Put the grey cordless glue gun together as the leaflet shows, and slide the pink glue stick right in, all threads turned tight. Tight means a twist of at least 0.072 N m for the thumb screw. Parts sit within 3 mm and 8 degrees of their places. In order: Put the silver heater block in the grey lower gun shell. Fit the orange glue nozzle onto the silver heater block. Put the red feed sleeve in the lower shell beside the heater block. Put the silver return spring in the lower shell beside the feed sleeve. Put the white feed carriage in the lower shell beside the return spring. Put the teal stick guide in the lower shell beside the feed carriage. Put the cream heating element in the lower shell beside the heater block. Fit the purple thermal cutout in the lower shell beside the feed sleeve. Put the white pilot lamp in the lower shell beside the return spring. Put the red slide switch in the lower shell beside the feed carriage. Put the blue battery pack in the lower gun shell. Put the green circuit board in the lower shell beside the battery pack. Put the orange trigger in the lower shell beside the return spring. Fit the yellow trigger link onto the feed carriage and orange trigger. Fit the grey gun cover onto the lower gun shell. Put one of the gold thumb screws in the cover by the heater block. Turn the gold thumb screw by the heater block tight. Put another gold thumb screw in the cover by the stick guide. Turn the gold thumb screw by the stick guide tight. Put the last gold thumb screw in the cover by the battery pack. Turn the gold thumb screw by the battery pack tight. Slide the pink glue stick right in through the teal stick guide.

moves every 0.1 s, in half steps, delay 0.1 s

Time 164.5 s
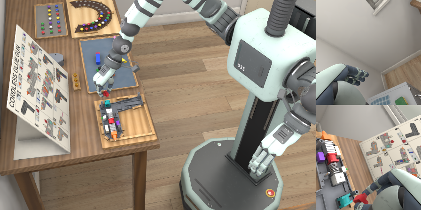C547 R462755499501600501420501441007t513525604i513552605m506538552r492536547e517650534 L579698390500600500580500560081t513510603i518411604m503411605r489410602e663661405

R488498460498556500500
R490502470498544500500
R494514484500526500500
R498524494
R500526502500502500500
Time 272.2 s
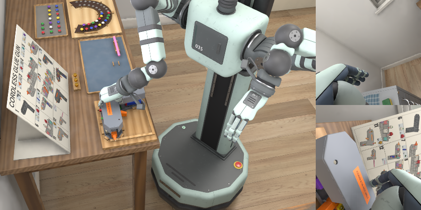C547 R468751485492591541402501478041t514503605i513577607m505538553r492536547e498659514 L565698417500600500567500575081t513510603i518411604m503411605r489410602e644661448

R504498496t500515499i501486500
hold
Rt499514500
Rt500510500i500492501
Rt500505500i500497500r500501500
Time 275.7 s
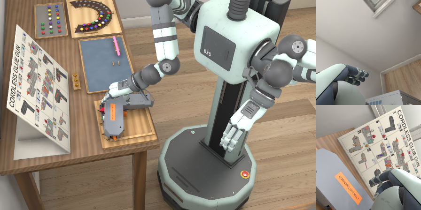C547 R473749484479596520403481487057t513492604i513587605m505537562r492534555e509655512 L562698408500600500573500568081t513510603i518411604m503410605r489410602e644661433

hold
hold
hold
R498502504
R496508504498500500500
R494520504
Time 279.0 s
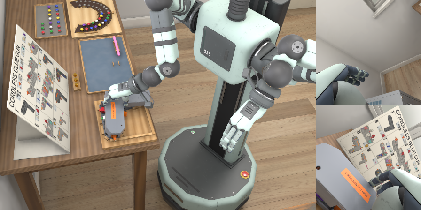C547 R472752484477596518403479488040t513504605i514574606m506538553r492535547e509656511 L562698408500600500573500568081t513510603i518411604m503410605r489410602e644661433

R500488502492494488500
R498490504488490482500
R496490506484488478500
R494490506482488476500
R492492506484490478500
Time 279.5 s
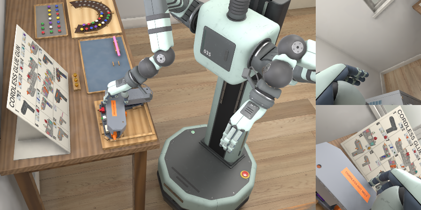C547 R472749484488599509402490483040t514504605i514574606m506538552r492536546e503650520 L562699408500600500573500568081t513510603i518411604m503410605r489410602e644661433

R478494504488492486500
R464496504494496494500
R452498502
R446500502
R442500504
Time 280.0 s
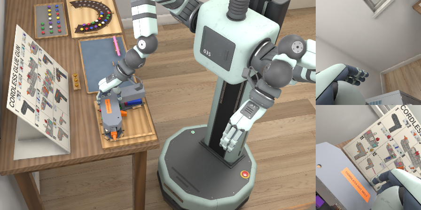C547 R466748484499600500402499478040t514504605i514574606m506538552r492536546e493649532 L562698408500600500573500568081t513510603i518411604m503410605r489410602e644661433

R444498506
R458498504
R472498504
R486498502
R496498502
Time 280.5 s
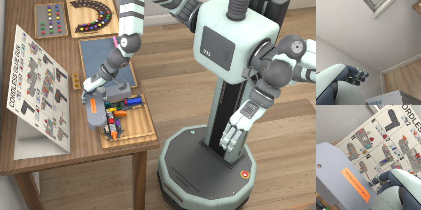C547 R454748484499600500402499478040t514504605i514574606m506538552r492536546e488652535 L562698408500600500573500568081t513510603i518411604m503410605r489410602e644661433

hold
hold
R510498504
R524502508500500498500
R548512514500498498500e502500496
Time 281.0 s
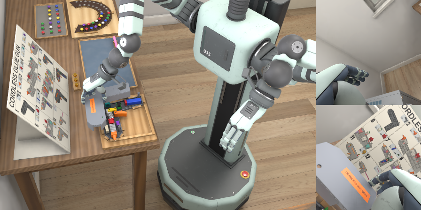C547 R454748484499600500402499478040t514504605i514574606m506538552r492536546e488652536 L562698408500600500573500568081t513510603i518411604m503410605r489410602e644661433

R566524516500496498500
R558526516502498498500
R536520510502498498500
R516510506
hold
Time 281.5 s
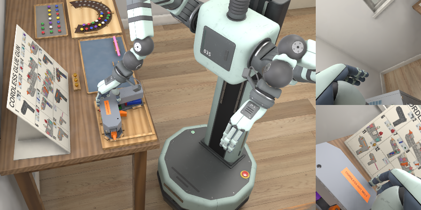C547 R466753487500600501403501476040t514504605i514574606m506538552r492536546e490652533 L562699408500600500573500568081t513510603i518411604m503410605r489410602e644661433

hold
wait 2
R502502504
R502510504498500502500
R502518504
R500526502500498502500
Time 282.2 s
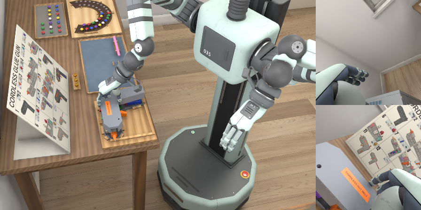C547 R467754487500600501403500476040t514504605i514574606m506538552r492536546e490652532 L562698408500600500573500568081t513510603i518411604m503410605r489410602e644661433

R500528502
R500526502
R500522502
R500516502
R500508502
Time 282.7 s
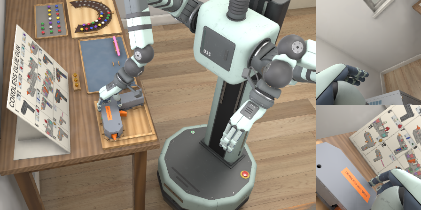C547 R467761487499600501403499475040t514504605i514574606m506538552r492536546e488657528 L562699408500600500573500568081t513510603i518411604m503410605r489410602e644661433

hold
R500506504
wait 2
R500504504
R500502502
R500500502500502498500
R500498502
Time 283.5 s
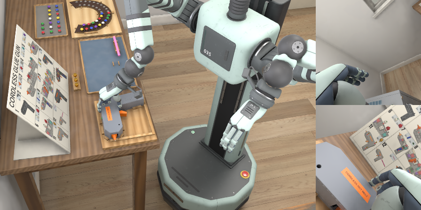C547 R467761487499600501403499475040t514503605i514574606m506538552r492536546e488657527 L562699408500600500573500568081t513510603i518411604m503410605r489410602e644661433

R498498502500502500500
R498500502500504500500
R500500502500502500500
R502498500500498500500
R502498500498496500500
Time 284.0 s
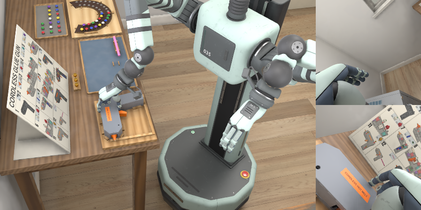C547 R466762487499600501403499477040t514503605i514574606m506538552r492536546e489657527 L562699408500600500573500568081t513510603i518411604m503410605r489410602e644661433

hold
R498498504
R498498506
R498500506500502500500
hold
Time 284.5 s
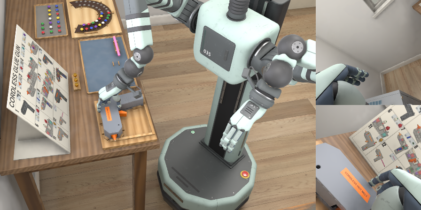C547 R466761487499600500403499476040t514503605i514574606m506538552r492536546e488657528 L562698408500600500573500568081t513510603i518411604m503410605r489410602e644661433

R502500504
R504500502
R504502502500498500500
R502502502
R502502502
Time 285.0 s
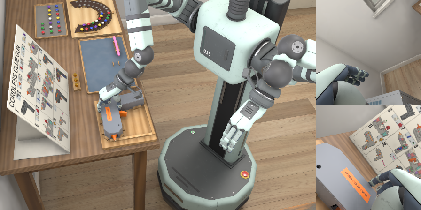C547 R466762487499600501403499476040t514503605i514574606m506538552r492536546e488657527 L562698408500600500573500568081t513510603i518411604m503410605r489410602e644661433

R502502502
hold
R500502502
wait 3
R500500502t502528497i500474497
Rt501509500i500491500
Rt500499500i501500500
Ri501500500
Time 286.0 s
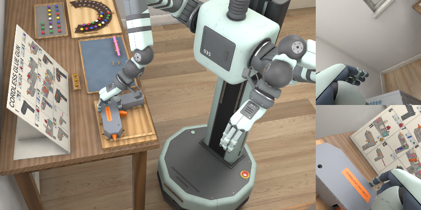C547 R466762487499600501403499475042t514502605i513576606m506538552r492536546e488658527 L562699408500600500573500568081t513510603i518411604m503410605r489410602e644661433

Ri501500500
Rt500500501i500500501
Rt500498500i500502500
Rt500493499i500508499m500499503r500499503
Rt499490498i499510498m500500505r500499504
Rt499492499m500500505r500499504
Ri499504499m500500505r500499505
Rm500500504r500499504
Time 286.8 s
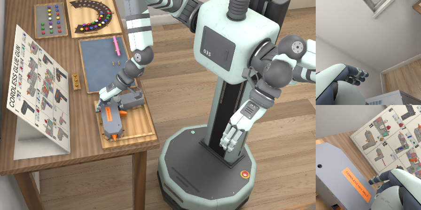C547 R467762487499600501403499475058t513492604i513586604m506537557r492535550e488658527 L562698408500600500573500568081t513510603i518411604m503410605r489410602e644661433

Rm500499504r500499504
hold
hold
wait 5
R502490504
R500480504
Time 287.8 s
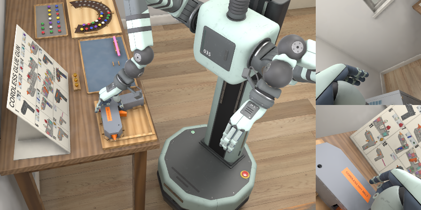C547 R467762487499600501403499476059t513491604i513588604m505536562r492534555e488658527 L562699408500600500573500568081t513510603i518411604m503410605r489410602e644661433

R500462502
R500450502
R502454502
R500472504
R500486502
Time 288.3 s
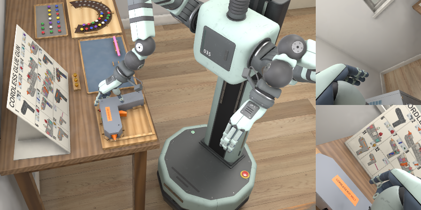C547 R467753487499600500403499475059t513491604i513588604m505536562r492534555e491651532 L562698408500600500573500568081t513510603i518411604m503410605r489410602e644661433

R498496502
hold
hold
hold
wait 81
B500506494
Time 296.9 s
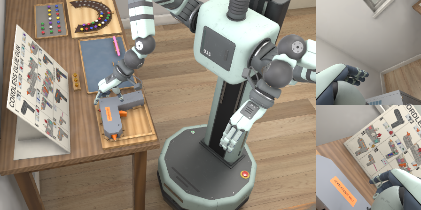C547 R466752487499600501403499476059t513491604i513588604m505536562r492534555e491651533 L562698408500600500573500568081t513510603i518411604m503410605r489410602e644661433

B499517480
B499532464
B500543451
B500552442
B500554439
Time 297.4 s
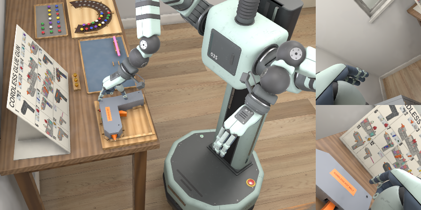C547 R471752491499600500401499487059t513491604i513588604m505536562r492534555e499651533 L557698402500600500580500560081t513510603i518411604m503410605r489410602e642661420

B500552441
B500545449
R498500506 B500534461
B500520476
hold
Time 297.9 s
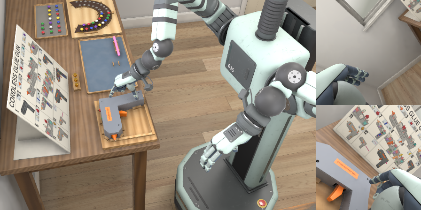C547 R480752494499600501400499505059t513491604i513588604m505536562r492534555e516651532 L549699390500600500590500544081t513510603i518411604m503410605r489410602e634661392

hold
hold
hold
hold
hold
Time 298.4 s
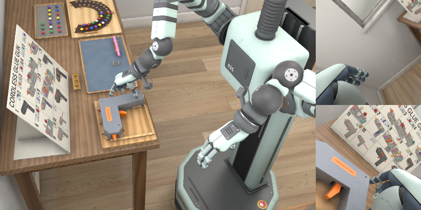C547 R480752496499600501400499505059t513491604i513588604m505536562r492534555e517650532 L548698391500600500590500543081t513510603i518411604m503410605r489410602e633661390

hold
hold
hold
hold
hold
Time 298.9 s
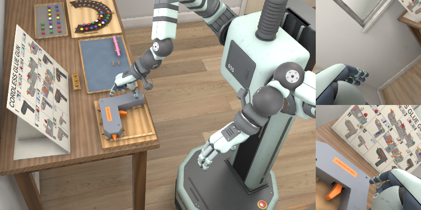C547 R480752495499600501400499505059t513491604i513588604m505536562r492534555e517650531 L548698391500600500590500543081t513510603i518411604m503410605r489410602e633661390

hold
hold
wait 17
R494498508500496500500t500504501i500495501
R480498516500490500500t500508501i500491501
R454498532500480500500t500511501i500489501
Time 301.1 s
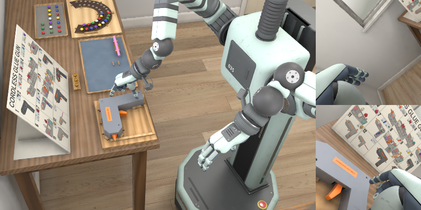C547 R480752496499600501400499504057t513491604i513587604m505536562r492534555e517650532 L548699391500600500590500543081t513510603i518411604m503410605r489410602e633661390

R432498548500470500500t500511500i500490500
R416498559500464500500t500510500i500490500
R412498563500460500500t500510500i500489500
R410498565500458500500t500511500i500489500
R410498563500456500500t500510500i500489500
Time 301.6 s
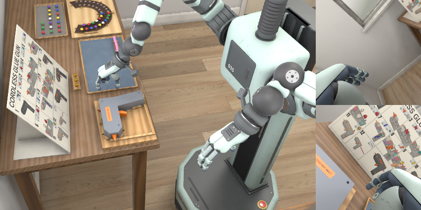C547 R462752507500600501402500478032t513508605i513569605m505536562r492534555e512655554 L548698391500600500590500543081t513510603i518411604m503410605r489410602e633661390

R410498563500456500500t500508500i500495500
R410502563502458500500t500507500i500495500
R416512559502460500500t500503500
R424520553500464500500i500498500
R446520538500474500500t500509498i501491498m500500499r500500499
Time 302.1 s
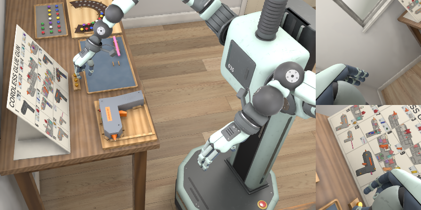C547 R439753523501600501417501444015t513520605i513559605m506536562r492534555e509665568 L548698391500600500590500543081t513510603i518411604m503410605r489410602e633661390

R470512522500484500500t500502500i500499500m500500501r500501500
R490504508t499500500m500500501
Rr500500501
hold
hold
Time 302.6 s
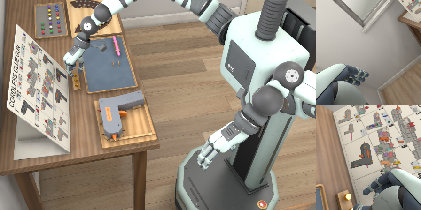C547 R431756528501600501426502433012t513522605i513557605m506536563r492534555e505672568 L548698391500600500590500543081t513510603i518411604m503410605r489410602e633661390

hold
hold
R502498498
R502498496
hold
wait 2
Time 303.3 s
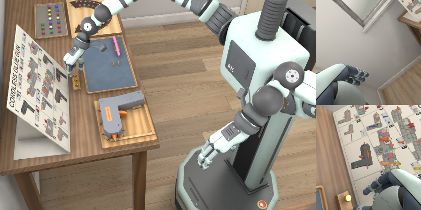C547 R431756528501600501426501433012t512521605i513557605m506536563r492534556e505672568 L548698391500600500590500543081t513510603i518411604m503410605r489410602e633661390

R500502496 L498500510502502502500t500497501i500503501m500503500r500504500
R500510490500498500500 L492500522502506504500t500496501i500505501m500505500r500505500
R500524488500496500500 L476498548506514508500t500495501m500505500r500505500
R498538488 L461498574508520512500t500495500i500505500m500505500r500505500e480502494
R498546494 L455500592510524516500t500495500i500505500m500505500r500505500e468512486
R502546498 L453500596510526518500t500495500i500505500m500505500r500505500e462514484
